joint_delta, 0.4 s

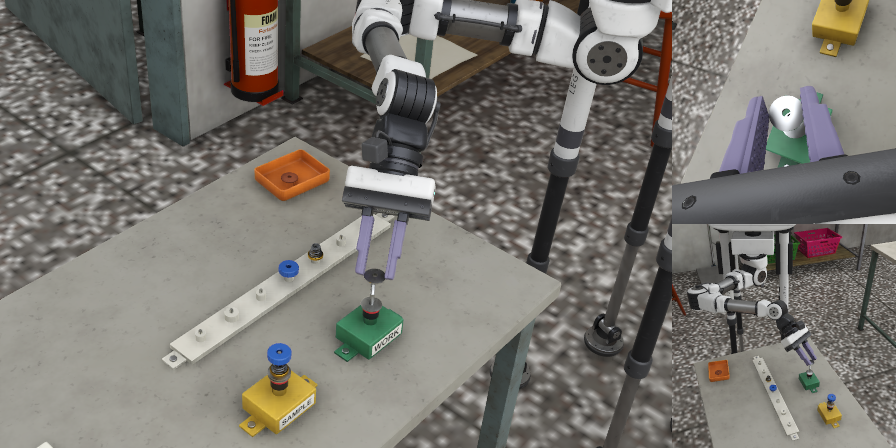R joints 41 94 -82 110 -102 52 25, 797 241 120, 47 56 -69, 77 -64 0, 26. Torso joints 522. Base. Camera 1287 1010 909, -38 -68 -62, -89 46 4

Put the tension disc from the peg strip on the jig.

R501495494501492496502493
